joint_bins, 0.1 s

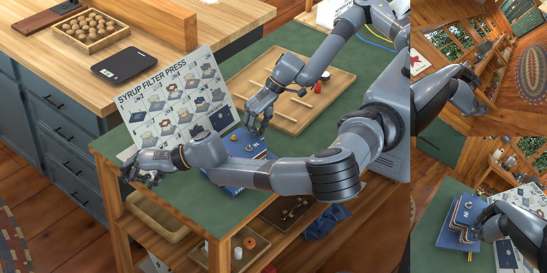R joints 79 57 -91 127 55 -42 41, 481 16 130, 0 -1 -100, 50 87 -1, 10, tips 20 38 124, 25 67 124, 6 62 125, -13 41 67. L joints 66 123 -94 126 13 -39 106, 541 505 267, 36 24 -90, -78 -45 -44, 46, tips 17 -15 124, 26 -78 125, 6 -78 125, -13 -40 67. Torso joints 710. Base. Camera -220 1238 1294, 46 -61 -65, -81 -58 -3

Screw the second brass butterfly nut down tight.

124 126 130 130 116 117 148 0 128 128 128 128 128 128 128 128 128 128 128 128 128 128 128 128 128 128 128 123 128 128 128 128 128 128 128 128 128 128 128 128 128 128 128 128
